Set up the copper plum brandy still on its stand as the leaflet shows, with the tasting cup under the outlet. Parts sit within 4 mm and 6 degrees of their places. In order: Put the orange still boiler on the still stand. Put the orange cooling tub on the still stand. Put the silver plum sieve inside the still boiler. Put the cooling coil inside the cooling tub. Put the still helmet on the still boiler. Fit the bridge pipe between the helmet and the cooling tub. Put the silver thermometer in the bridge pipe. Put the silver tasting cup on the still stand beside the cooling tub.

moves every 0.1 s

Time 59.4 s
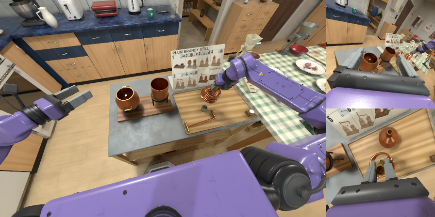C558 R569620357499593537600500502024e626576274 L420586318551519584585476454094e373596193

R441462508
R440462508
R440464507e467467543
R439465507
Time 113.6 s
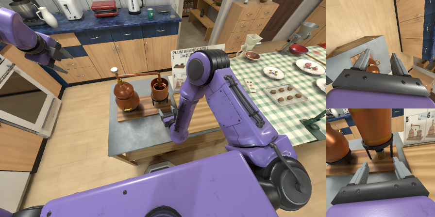C558 R501655341469535589594500533070e529555313 L391581352486586550527455585060e388529242

hold
hold
hold
hold
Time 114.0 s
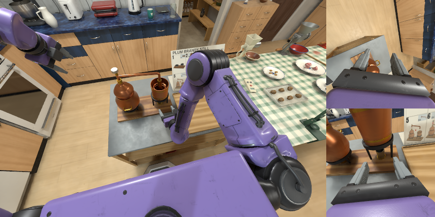C558 R501655341468534589594500533070e528555312 L391581352486586550527455585060e388529241

hold
hold
hold
hold
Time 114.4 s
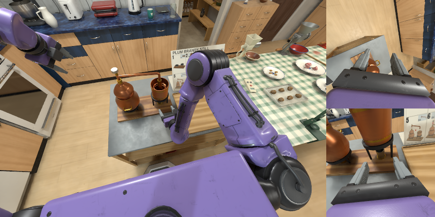C558 R501655341468534589594500533070e528555312 L391581352486586550527455585060e388529241

hold
hold
hold
hold
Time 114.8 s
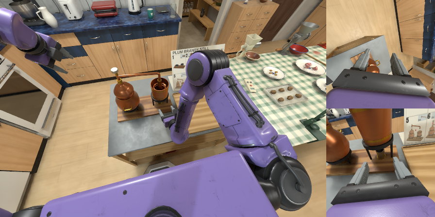C558 R501655341468534589594500533070e528555312 L391581352486586550527455585060e388529241

done
